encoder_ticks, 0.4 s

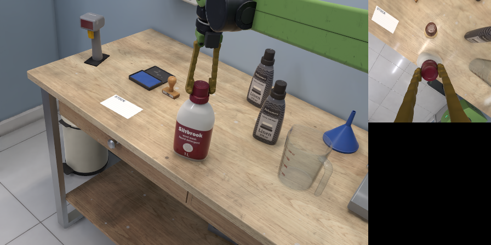R joints 28 22 102 0 89 -168, 700 -348 230, 0 0 -100, -65 -76 0, 42. Torso joints 183. Camera 209 386 762, 47 -65 -59, -76 -64 11
2369,2298,3212,2052,3065,139,42,183

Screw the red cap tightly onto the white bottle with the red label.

2368,2302,3226,2052,3064,253,33,183
